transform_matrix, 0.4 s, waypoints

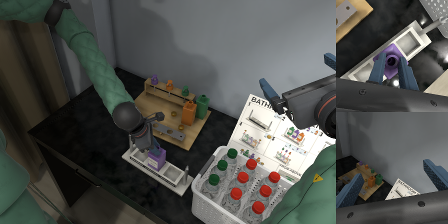R 582 -510 630, 71 67 -21, 68 -59 43, 110. L 550 -195 135, 35 -31 -88, -67 -74 0, 23. Base. Camera 129 -574 896, 55 44 -71, 66 -75 5
right matrix: -0.165 0.683 0.711 0.582 0.452 -0.589 0.670 -0.510 0.877 0.432 -0.211 0.630; gripper: 0.110
left matrix: 0.651 -0.674 0.349 0.550 -0.597 -0.739 -0.313 -0.195 0.469 -0.004 -0.883 0.135; gripper: 0.023
base: 0.000 0.000 0.000

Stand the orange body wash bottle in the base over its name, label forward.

right matrix: -0.166 0.683 0.711 0.582 0.453 -0.588 0.670 -0.511 0.876 0.433 -0.212 0.630
left matrix: 0.651 -0.674 0.349 0.550 -0.596 -0.739 -0.315 -0.195 0.471 -0.003 -0.882 0.135; gripper: 0.046
